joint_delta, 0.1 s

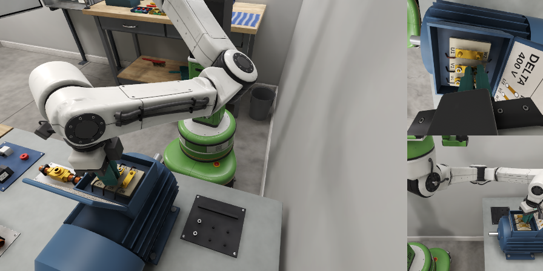R joints -66 61 78 101 -63 -106 -142, 764 107 259, 0 0 -100, 91 41 0, 9. Torso joints 561. Base. Camera 928 401 664, -64 -27 -71, -39 92 0

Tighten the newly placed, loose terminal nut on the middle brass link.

R495565564495441566750491 B500500500
